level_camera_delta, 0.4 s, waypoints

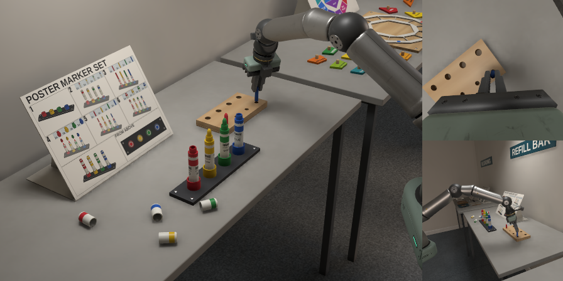R 140 853 1797, -11 96 27, 92 0 38, 10. Base. Camera 1712, -1 51 86, 100 1 0

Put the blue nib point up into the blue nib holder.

R490425461500486500490 B500500500
